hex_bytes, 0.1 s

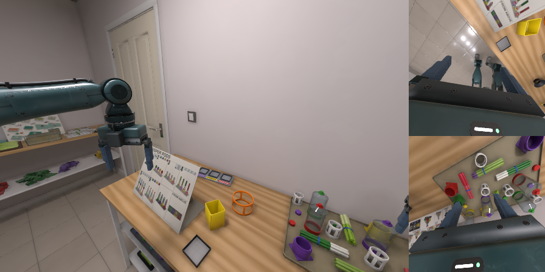R 563 356 241, 11 99 9, -68 1 74, 74. L -222 212 357, 0 100 0, 100 0 -3, 110. Base. Head 2 19. Camera 597, 0 32 95, 100 0 0

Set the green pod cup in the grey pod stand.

74B7388CF81B7F188353C800800800800800800000800800800800800
